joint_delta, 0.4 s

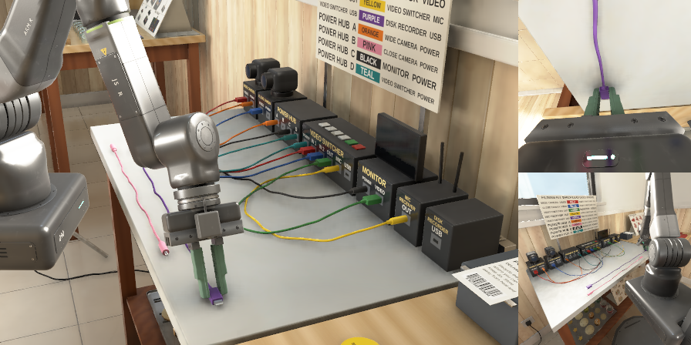R joints 27 46 113 -90 17 128, 468 -284 15, 17 -42 -89, 93 37 0, 16. Torso joints 430. Camera 549 -1052 534, -1 92 -40, 100 1 0

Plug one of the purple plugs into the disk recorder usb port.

R490485496558498432484
